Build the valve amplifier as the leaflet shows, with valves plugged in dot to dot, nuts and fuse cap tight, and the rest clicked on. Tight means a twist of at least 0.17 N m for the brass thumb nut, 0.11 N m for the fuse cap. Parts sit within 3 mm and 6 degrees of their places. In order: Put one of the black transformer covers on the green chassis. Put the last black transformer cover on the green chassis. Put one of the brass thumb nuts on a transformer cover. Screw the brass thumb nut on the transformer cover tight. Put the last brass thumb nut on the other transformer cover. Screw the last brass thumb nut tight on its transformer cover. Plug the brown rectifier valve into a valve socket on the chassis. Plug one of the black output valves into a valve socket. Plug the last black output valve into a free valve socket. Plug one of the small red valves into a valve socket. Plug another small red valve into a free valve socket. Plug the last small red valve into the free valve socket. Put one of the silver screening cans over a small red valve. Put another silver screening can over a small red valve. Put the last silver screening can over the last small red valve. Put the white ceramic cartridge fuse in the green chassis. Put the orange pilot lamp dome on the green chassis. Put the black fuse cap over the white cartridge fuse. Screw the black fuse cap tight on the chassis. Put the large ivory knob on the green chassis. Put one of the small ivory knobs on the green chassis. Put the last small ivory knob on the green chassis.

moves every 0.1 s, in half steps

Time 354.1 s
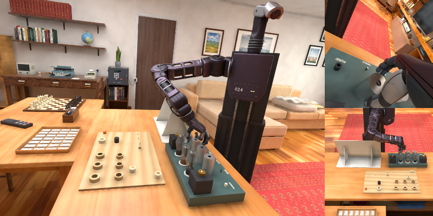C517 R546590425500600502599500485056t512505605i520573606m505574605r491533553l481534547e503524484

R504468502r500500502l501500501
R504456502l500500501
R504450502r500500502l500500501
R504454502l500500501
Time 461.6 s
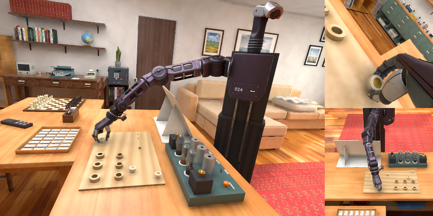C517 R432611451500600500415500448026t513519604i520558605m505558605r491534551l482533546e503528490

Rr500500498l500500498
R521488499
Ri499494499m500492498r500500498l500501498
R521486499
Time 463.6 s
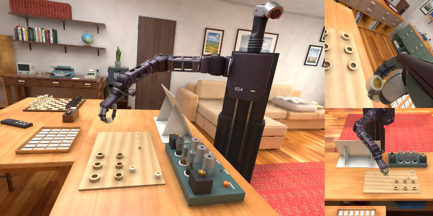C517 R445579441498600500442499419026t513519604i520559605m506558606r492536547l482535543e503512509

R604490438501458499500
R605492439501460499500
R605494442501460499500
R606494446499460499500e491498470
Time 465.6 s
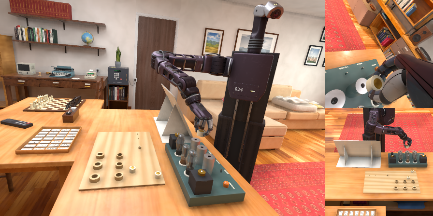C517 R549572411500600498571499430026t511519604i520558605m505558605r492536547l482535543e501508483

R610522512501460499500
R593544511501460499500
R561568509500462500500
R531574507500470500500
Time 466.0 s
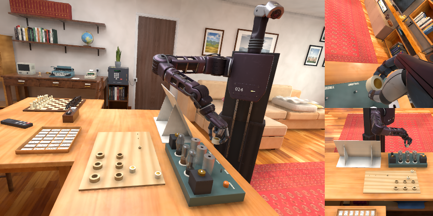C517 R564582412500600498588499452026t511519604i520558605m505558605r492536547l482535543e504512469

R515564505499478499500
R508544503500486500500
R506532503
R506520503e500508503
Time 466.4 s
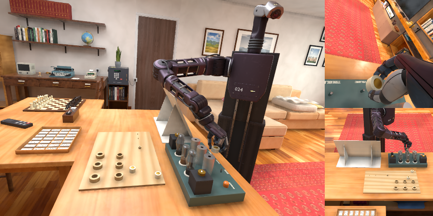C517 R565590413501600499591498459026t511519604i520558605m505558605r492536547l482535543e505518466

R506510503499500501500
hold
hold
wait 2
R507502502t502514497
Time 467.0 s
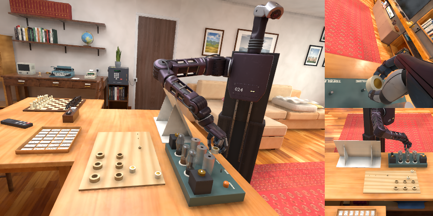C517 R564591413501600498591498459026t511519604i520558605m505558605r492536547l482535543e506518466

R506504503
R506504503
hold
hold
R507512502503498500500
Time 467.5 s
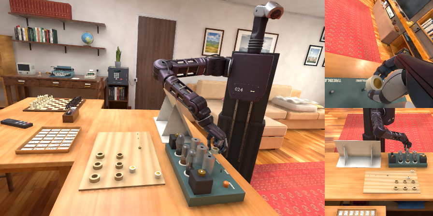C517 R564591413501600498591498459026t512519604i520558605m505558605r492536547l482535543e506518466

R506524500
R504534502503498500500
R506534503
R507526504
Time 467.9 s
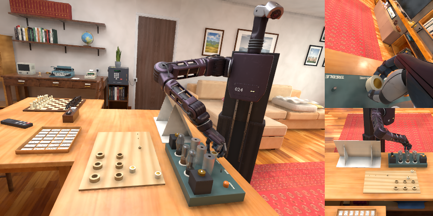C517 R564597412502600500592498461026t512519604i520558605m505558605r492536547l482535543e506521464

R508518503
R506512503
R506512503t500514497
hold
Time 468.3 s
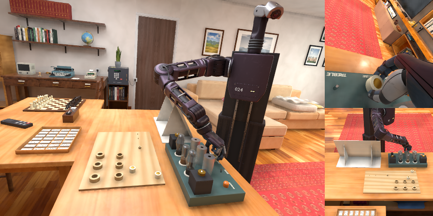C517 R564600412502600500592498461026t512519604i520558605m505558605r492536547l482535543e507523464

hold
hold
R506508503
R506516503
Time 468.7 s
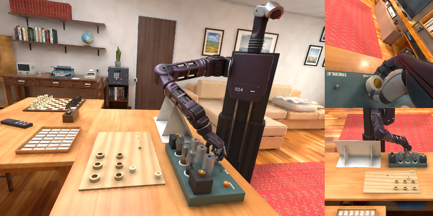C517 R564600412502600500592498461026t512519604i520558605m505558605r492536547l482535543e507524464

R508520503
R508518503
R506512503
R506508503
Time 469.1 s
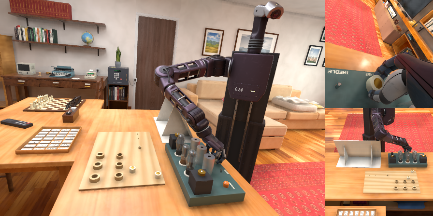C517 R564603412502600500592498461026t512519604i520558605m505558605r492536547l482535543e508525464

hold
hold
R506500503
R506496503
hold
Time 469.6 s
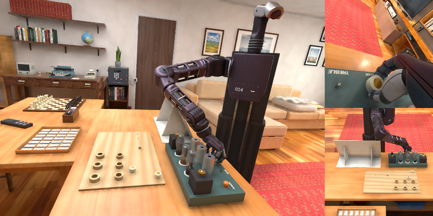C517 R564603412502600500592499461026t512519604i520558605m505558605r492536547l482535543e508525464

hold
Rt499510498i500495499m501494498
R506500503t500503499i500498499m500498499
Rt500499500i500501500m500501500
Rt500497500i499503500m499503500
Rt500495500i499505500m500505500
Rt500491500i500510500m500510500r500500503l501498502
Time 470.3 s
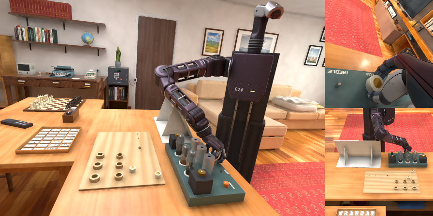C517 R564603412502600500592498461033t512516604i519562605m505562605r492536547l482535543e507525464

Ri500508500m500508500r500499503l500499502
Rt501496500i500504500m500504500r500498506l500499505
Rr500500503l500500503
R508488503m501500500r500500503
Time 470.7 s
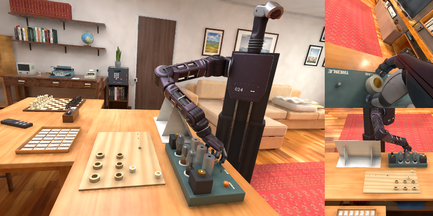C517 R564603412502600500592499461047t513510605i519569605m505569606r492534552l482534547e507525464

R507462502l501499502e491476511
R506430503500496500500t500503500m500499500r500499503l501499503e487462518
R504406502500492500500t500508500i500497500m500496499r500499501l500500501e485452522
R499394501501490501500t500502500i500499500m500499500r500500501l500500501e484448529
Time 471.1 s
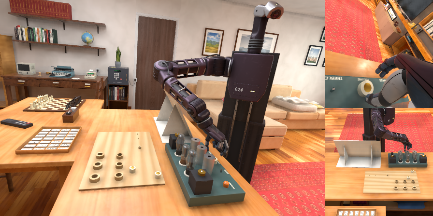C517 R564590412502600500593498463043t513512605i519569605m505568605r492534555l482533549e506518465

R484390498500492503500t500506499i500496499m500496499l500500499
R456414495t499500500i501497500m500498500l500500501
R423456488500502500500t500505500i500498500m500498500
R397494479501508501500t500498500
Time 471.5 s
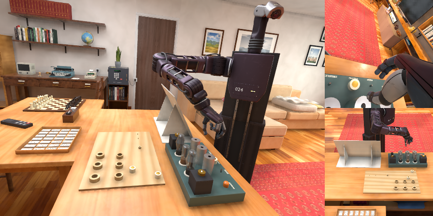C517 R555573411501600499594499466036t512516604i520565605m505565605r492534555l482533550e503510472

R390516474501512501500t500498500i500499500
R392524467501514501500e498516510
R395526464501518501500e503520494
R396526460500524503500e505520482
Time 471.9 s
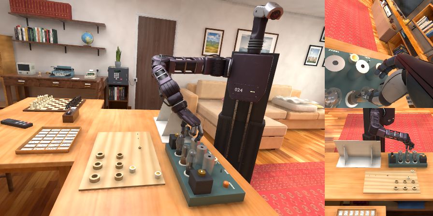C517 R532577404501600500590499457038t512514604i520564605m505565605r492534555l482533550e503513475

R399528457500530503500
R405536455500534503500
R416548455500536503500
R436566464500540503500
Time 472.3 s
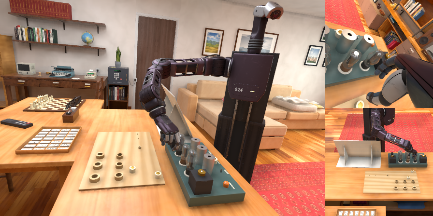C517 R512584395501600500578499438038t512514604i520564605m505565605r492534555l482533550e504518470

R464578479500540503500
R486576491500534503500e516542479
R500564500500526503500
R507546502500516503500
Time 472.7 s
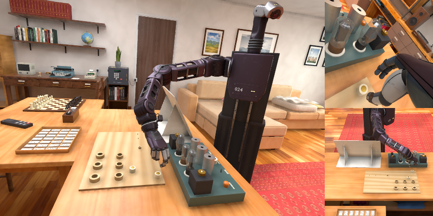C517 R506598392501600500562500422038t512514604i520564605m505565605r492534555l482533550e506525467

R507532502500508503500
R506518503
R506508503
hold
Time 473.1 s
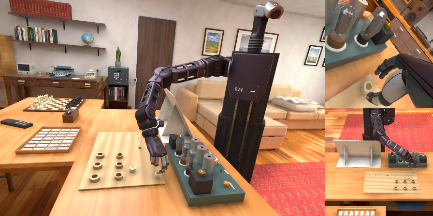C517 R506603392500600500559500420038t512514604i520564605m505565605r492534555l482533550e507527467

hold
hold
R507514502
R508528503
R508534503
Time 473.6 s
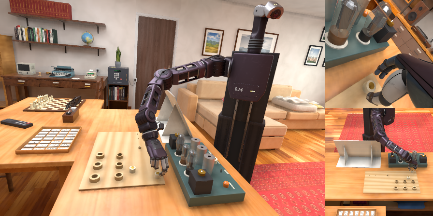C517 R507607392500600500560500420038t512514604i520564605m505565605r492534555l482533550e508529466

R507528504t500505500i500495500m500495500
R506520503
R506514503t500505500i500495500m500495500
Rt500504500i500495500m500495500
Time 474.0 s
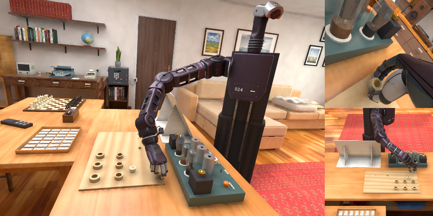C517 R507611392500600500560500420027t512519604i520559605m505559605r492534555l482533550e509533465

Rt500504500i500495500m500495500
R506498503t500504500i500495500m500495500
Rt500504500i500495500m500495500
Rt500499500i500497500m500499500
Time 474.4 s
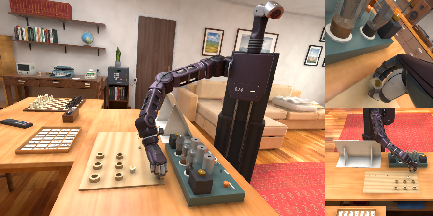C517 R507611392500600500559500420020t512521605i520554606m505554606r492534555l482533550e509533465

Rt501506499m500498499l500500499
Rt501512497i499496499m500496498r500500498l500500498
Rt502517495i499494498m500494497l501500498
Rr500500498l501500498
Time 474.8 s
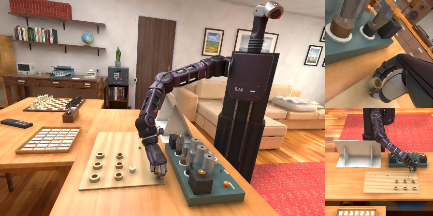C517 R507611392500600500559500420018t513523604i520553606m505554605r492534554l482533549e509533465

Ri499492497m500492497r500500498l501500498
Rt501515496r500500498l500500498
R506494503r500500498l500500498
R506486503
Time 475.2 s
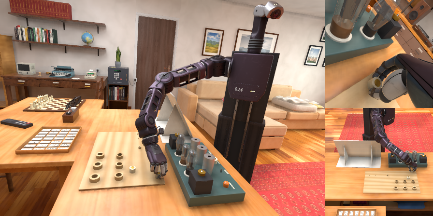C517 R507611392500600500559500420018t513523604i520553605m506553605r492534551l482533546e509533465

R504476504m499493498r500500498l500500498
R506470503
R506458503r499500498l500501498e496480496
R506444503e492470500
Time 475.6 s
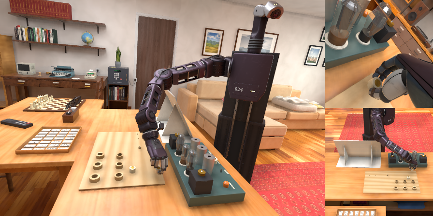C517 R506604392500600500559500420018t512523604i520553605m505553605r492534549l482534544e508529466

R504424502500496500500e490464501
R506406503500490500500r500501499l500501499e490460504
R511392503500486500500e491452508
R521390508501486501500
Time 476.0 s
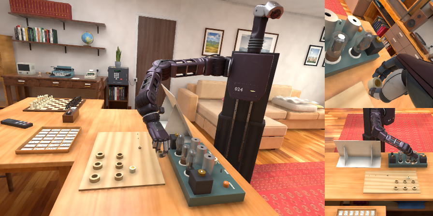C517 R507585392500600499565500424017t512523604i520553605m505553605r492535548l482535543e504518470

R548406513503486500500
R579436519501486499500r500501499
R605466521500484500500
R617486522500484500500e499486499
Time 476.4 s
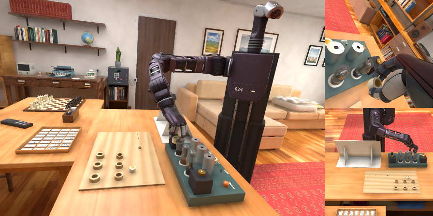C517 R523573395499600499572500431017t512523604i520553605m505553605r492535547l482535543e503511474

R621498518503484500500
R623502513501484499500
R623502508500484500500
R622502503500486500500
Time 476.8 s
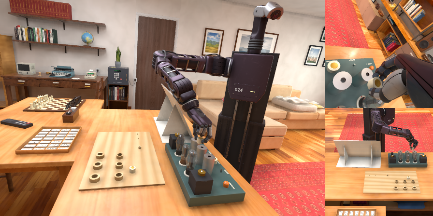C517 R543573397500600500579500438017t512523604i520553605m505553605r492536547l482535543e504507469

R620510499500486500500e520498443
R618528496501484499500e526506434
R596550494500484500500
R562570496500488500500
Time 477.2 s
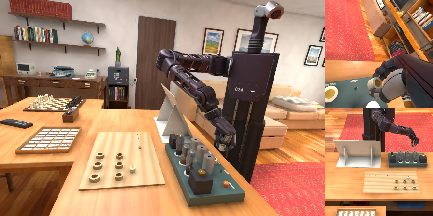C517 R566580396499600500585501448017t512523604i520553605m505553605r492536547l482535543e510507455

R531574501500490500500
R513564505500492500500
R507546504
R507532502
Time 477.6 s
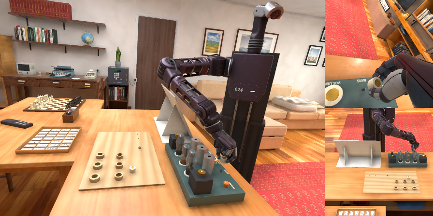C517 R568592396500600500588500452017t512523604i520553605m505553605r492536547l482535543e512516451

R507520502
hold
hold
hold
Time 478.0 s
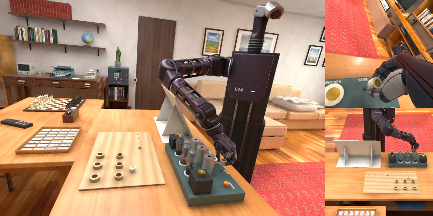C517 R568594396500600500588500452017t512523604i520553605m505553605r492536547l482535543e513517450

R505510506494498503500
R505518506490498504500
R507522507
R507522504
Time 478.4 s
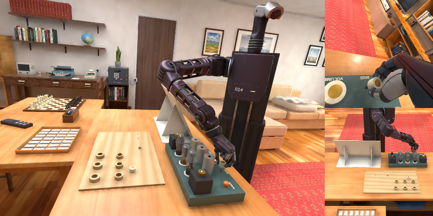C517 R568597396499600496588499453017t512523604i520553605m505553605r492536547l482535543e513518451

R507520504
R508514503
R507510504
R507510504t503515496i498492498m500493497r500501500
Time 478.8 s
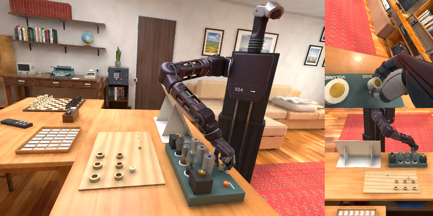C517 R568599396499600496588499453017t512523604i520553605m505553605r492536547l482535543e513521450

R507508504
hold
hold
hold
